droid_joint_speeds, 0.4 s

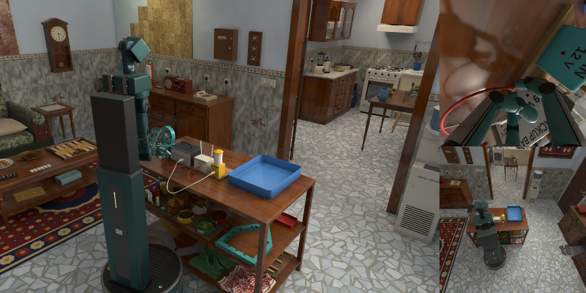R joints -18 6 102 2 -111 34, 473 79 44, 57 -17 -80, 77 -22 60, 21, tips 0 30 106, 11 6 150, -12 7 150. Torso joints 726. Base. Camera -1328 -1089 1040, 85 36 -39, 40 -92 3

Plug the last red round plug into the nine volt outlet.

[0.04, -0.01, 0.03, 0.00, -0.01, -0.04, 0.85, 0.000, 0.000, 0.000, 0.000, 0.000, 0.000, 0.000, 0.000, 0.000, 0.000, 0.000, 0.000, 0.000]
